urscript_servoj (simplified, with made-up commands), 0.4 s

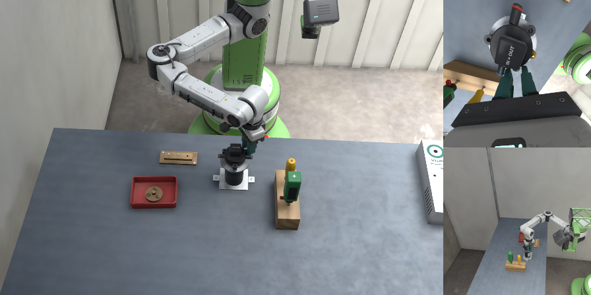R joints 53 91 -88 109 -88 92 115, 745 12 1011, -1 0 -100, -86 -50 0, 21. Torso joints 414. Base. Camera 1807 -57 2344, -62 -1 -78, -4 100 2
servoj([0.9274, 1.5863, -1.5273, 1.8970, -1.5380, 1.6102, 2.0153])
rq_move(199)
set_torso([0.414])
set_base([0.000, 0.000, 0.0000])

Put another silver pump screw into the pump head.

servoj([0.9459, 1.6252, -1.4879, 1.9376, -1.5076, 1.6305, 2.0007])
set_base([0.000, 0.000, 0.0003])
